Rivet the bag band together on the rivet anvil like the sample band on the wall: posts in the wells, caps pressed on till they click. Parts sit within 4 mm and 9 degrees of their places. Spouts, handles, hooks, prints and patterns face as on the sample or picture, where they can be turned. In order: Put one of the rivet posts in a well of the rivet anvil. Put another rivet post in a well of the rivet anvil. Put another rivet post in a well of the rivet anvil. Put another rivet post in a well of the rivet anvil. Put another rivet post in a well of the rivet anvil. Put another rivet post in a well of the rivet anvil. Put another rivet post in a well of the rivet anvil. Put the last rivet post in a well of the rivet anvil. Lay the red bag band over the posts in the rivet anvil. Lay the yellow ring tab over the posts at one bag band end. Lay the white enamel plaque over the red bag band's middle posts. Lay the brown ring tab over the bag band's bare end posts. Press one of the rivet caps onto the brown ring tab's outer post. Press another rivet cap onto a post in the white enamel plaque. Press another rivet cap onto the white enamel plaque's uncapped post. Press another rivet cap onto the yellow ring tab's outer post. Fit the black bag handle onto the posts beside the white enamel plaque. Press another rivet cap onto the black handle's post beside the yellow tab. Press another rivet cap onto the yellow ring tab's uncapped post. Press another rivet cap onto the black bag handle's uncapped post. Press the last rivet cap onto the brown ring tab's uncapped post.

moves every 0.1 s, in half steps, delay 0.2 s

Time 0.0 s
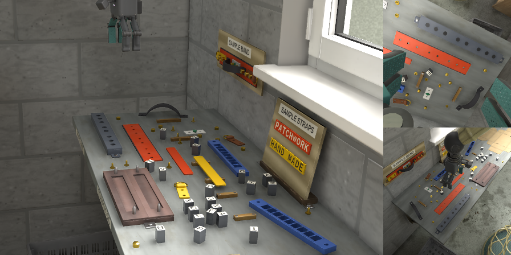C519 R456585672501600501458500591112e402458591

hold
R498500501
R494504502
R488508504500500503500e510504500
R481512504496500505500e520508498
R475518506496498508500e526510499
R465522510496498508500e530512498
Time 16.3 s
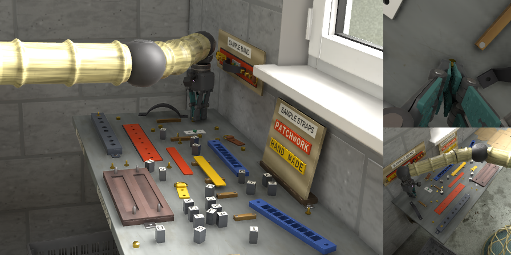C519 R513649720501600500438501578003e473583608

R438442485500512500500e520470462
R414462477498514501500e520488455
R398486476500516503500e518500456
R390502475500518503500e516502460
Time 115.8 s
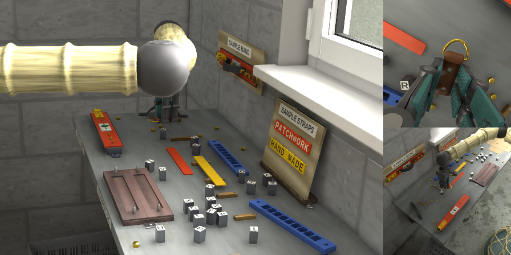C519 R487633665501600501445500584023e488571546

R466500482500464500500e500502486
R466500482501464502500e499500481
R465500481501462502500e499498484
R465500481498462501500e499502488
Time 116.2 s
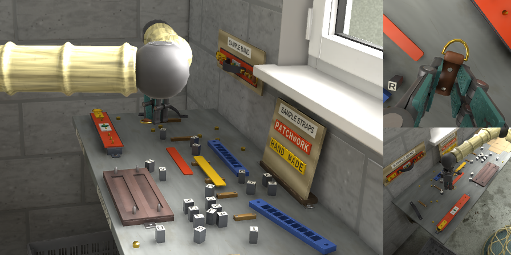C519 R479633662500600501424500565023e488571542

R464496484500462500500e499500488
R464500484500464500500e499502491
R466500482500464500500e499502488
R465500481500462503500e499502488
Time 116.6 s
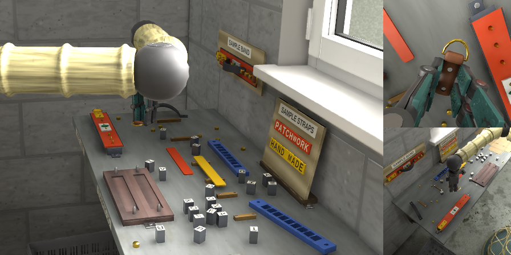C519 R472633658500600501410500544023e487571540

R465500481500462503500e498500490
R466502482500464500500e499500491
R466500482500464500500e499502491
R466494482500462500500e499498491
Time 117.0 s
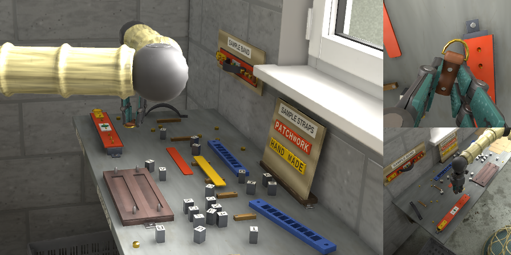C519 R465633654500600501401500517023e487571537

R463502482498462501500
R467498484501464502500
R467500484501466502500
R472498485500476500500e498500494
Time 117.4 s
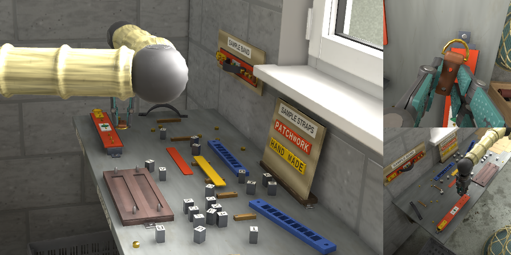C519 R456633650500600501401500485023e487571534

R478500489498484501500e500506497
R489500495
R497498500500498500500
hold
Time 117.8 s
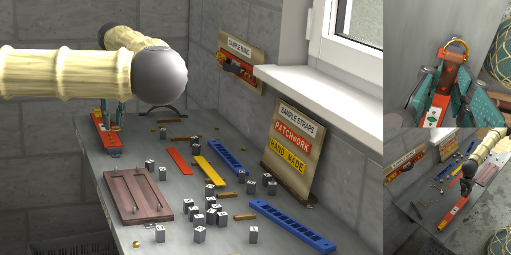C519 R452632648499600500404499472023e487571533

hold
R500516503
R498534504
R496544505e502528503
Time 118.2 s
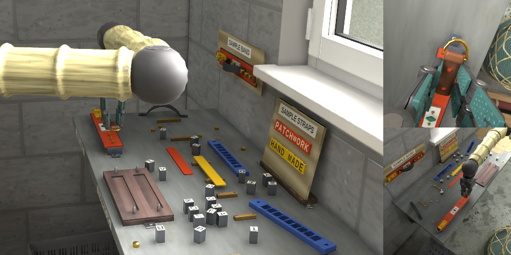C519 R452633648499600501404500472023e487571533

R498540504
R498530504
R500518503
R500512500
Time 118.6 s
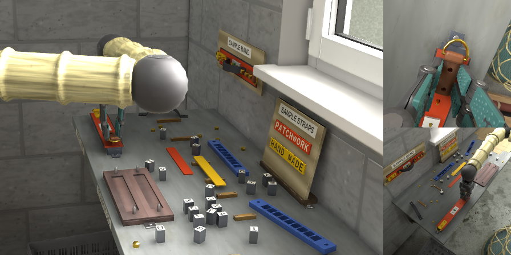C519 R451642648499600500404499472023e487576534

R500510500
R500506500
hold
hold
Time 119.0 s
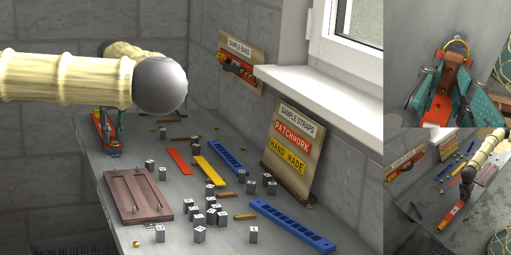C519 R451644649499600500404500472023e487577535

R500500500
R500498500501500502507
hold
hold
hold
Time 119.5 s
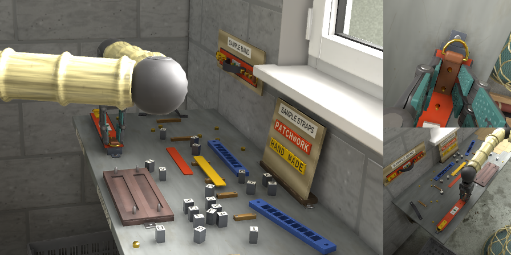C519 R451644649499600501404499472030e487577534

R498496501
R500482500e500492500
R501466494e500490490
R507466461e493488456
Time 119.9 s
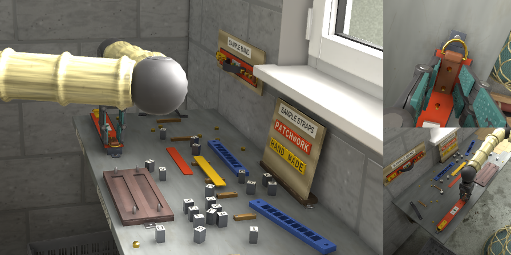C519 R451642649499600501404499472030e487576534

R516478425499500498492
R521490405e479492393
R521498397500500500500e471502386
R522500395e464504379
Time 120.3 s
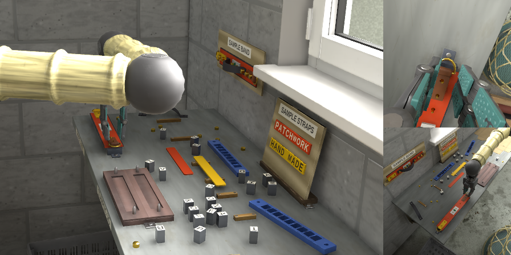C519 R454637635500600501404500473022e484573519

R523496396e458498381
R522502395e451506385
R524498395e445502390
R523500396e439496391
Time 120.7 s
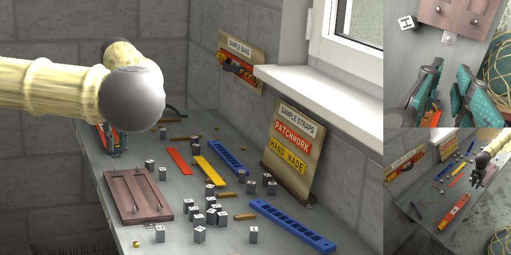C519 R458637615500600502404500472022e478574499

R523500396e432500389
R521498397e428502397
R523498396e422502398
R523500396e418500406
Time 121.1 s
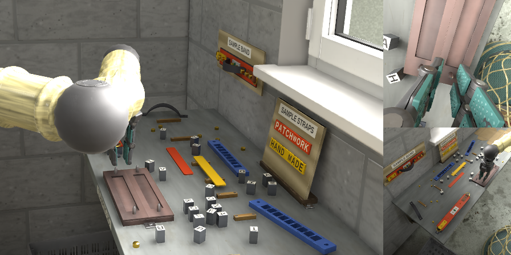C519 R464637589500600501404500472022e460574469

R523500396e415506410
R523500396500500500500
R521500397
R522498399
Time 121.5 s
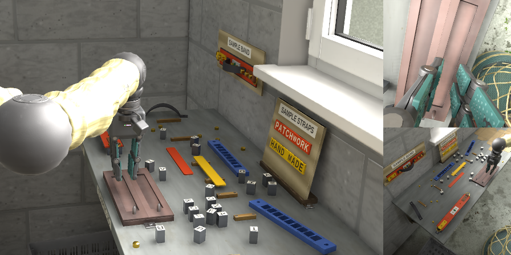C519 R469637566499600502404500472022e441575449

R522498399
R524500395
R524500398
R522506402
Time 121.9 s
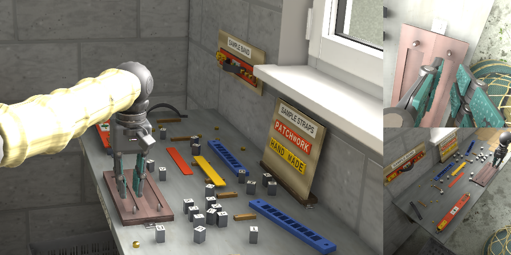C519 R473637546499600502404500472022e426576438

R521512407
R515518431
R510522459
R503516483
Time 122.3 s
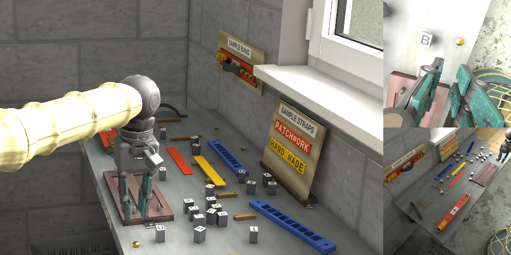C519 R478639525499600501404500473022e408577429

hold
R498498501
hold
hold
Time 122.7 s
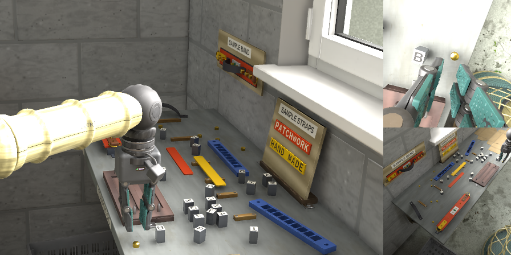C519 R478642521500600501404500472022e404577427

hold
hold
R500498503
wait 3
R498508497
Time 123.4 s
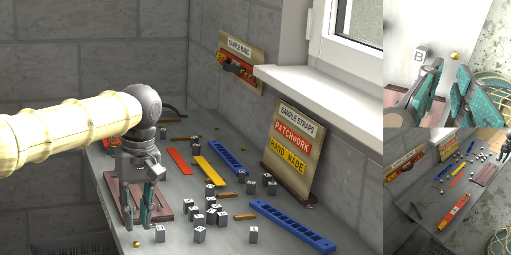C519 R479642521500600501404500473022e404577428

R495516493
R495520493499500498500
R497520495
R498522497
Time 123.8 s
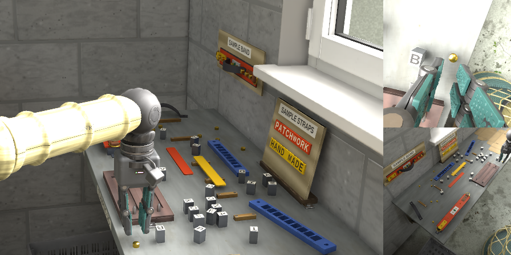C519 R478644520500600501404500472022e404577427

R499524498
R500518500
R498508501
R498502501
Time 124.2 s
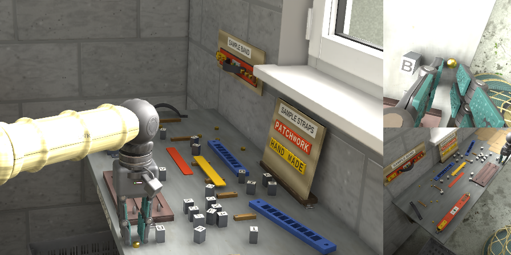C519 R478649519500600500404500472022e403578427

hold
R501500502500500500478
hold
R498498501
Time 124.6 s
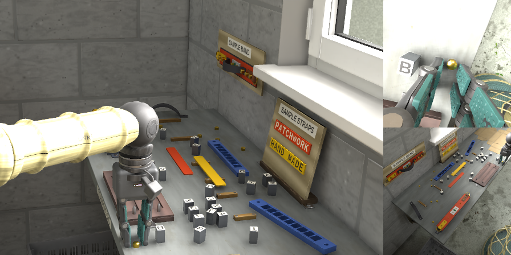C519 R478650520500600500404500472019e403578427

hold
hold
hold
R500482503
R497464507
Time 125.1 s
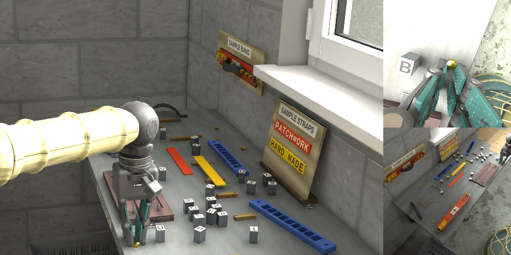C519 R478650520500600500404500472012e403578427

R494446526
R489440551
R483458577
R479480595498500501500
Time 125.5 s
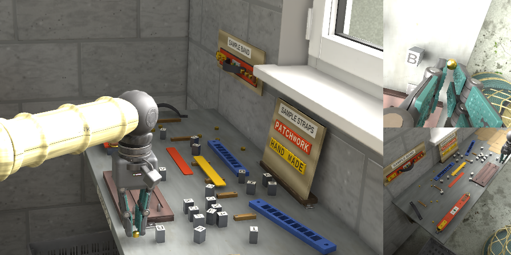C519 R477643522501600501404501473012e404578427

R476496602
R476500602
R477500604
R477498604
